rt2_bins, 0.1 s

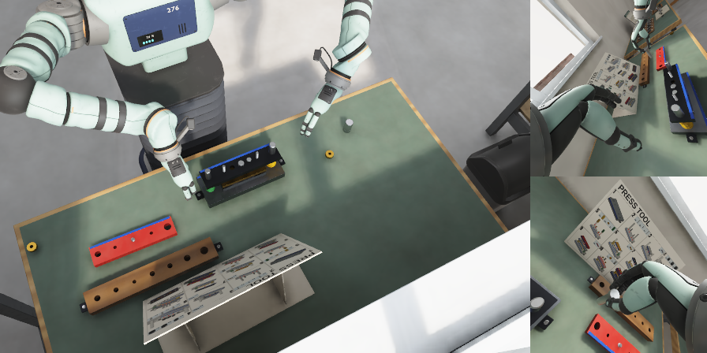R 478 -105 197, -1 1 -100, 100 0 -1, 13, tips 12 26 104, 20 51 105, 5 53 105. L 470 250 264, 4 -17 -99, -59 79 -16, 69, tips 13 2 105, 20 -80 105, 5 -81 105. Base. Camera 976 -177 1229, -39 23 -89, 44 90 4

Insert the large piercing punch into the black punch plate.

0 121 148 131 129 128 128 255 128 128 128 128 128 128 128 128 128 128 128 128 128 128 128 36 128 128 128 128 128 128 128 128 128 128 128 128
